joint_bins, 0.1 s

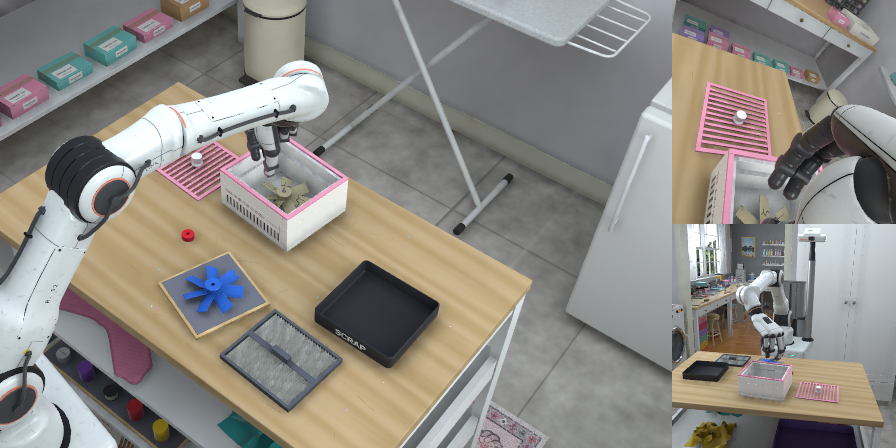R joints -2 32 70 14 78 -98, 719 151 153, -2 -1 -100, 39 92 -2, 30, tips 21 41 177, 34 92 178, 9 92 178, -14 57 94, -30 56 85. Torso joints 450. Base. Camera -117 -863 1318, 50 49 -71, 73 -68 6

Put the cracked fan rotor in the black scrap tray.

129 135 121 128 128 131 56 128 128 128 128 128 128 128 128 128 128 128 128 128 128 128 128 128 128 128
